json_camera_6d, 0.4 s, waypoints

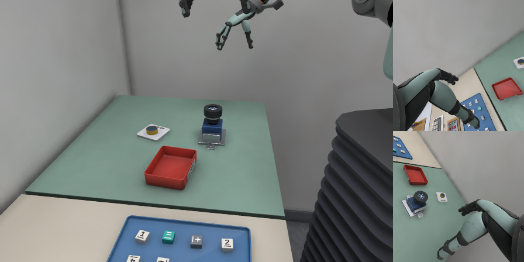R 121 -264 873, 0 87 49, -99 7 -11, 81, tips 13 -10 103, 18 89 104, 3 90 105. L 32 -197 450, 0 87 49, 99 -7 11, 81, tips 13 10 103, 18 -89 104, 3 -90 105. Base. Camera 448, 0 -87 -49
{"right": {"position": [0.121, -0.264, 0.873], "rotation": [0.132, 0.487, -0.863, -0.991, 0.069, -0.113], "gripper": 0.081, "thumb": [0.013, -0.010, 0.103], "index": [0.018, 0.089, 0.104], "middle": [0.003, 0.090, 0.105]}, "left": {"position": [0.032, -0.197, 0.450], "rotation": [-0.133, -0.488, 0.863, 0.991, -0.070, 0.113], "gripper": 0.081, "thumb": [0.013, 0.010, 0.103], "index": [0.018, -0.089, 0.104], "middle": [0.003, -0.090, 0.105]}, "base": [0.000, 0.000, 0.000]}

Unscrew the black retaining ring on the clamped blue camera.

{"right": {"position": [0.046, -0.173, 0.851], "rotation": [-0.021, 0.484, -0.875, -0.989, -0.141, -0.054], "gripper": 0.081, "thumb": [0.013, -0.010, 0.103], "index": [0.018, 0.089, 0.104], "middle": [0.003, 0.090, 0.105]}, "left": {"position": [0.031, -0.197, 0.450], "rotation": [-0.133, -0.488, 0.863, 0.991, -0.072, 0.112], "gripper": 0.081, "thumb": [0.013, 0.010, 0.103], "index": [0.018, -0.089, 0.104], "middle": [0.003, -0.090, 0.105]}, "base": [0.000, 0.000, 0.000]}
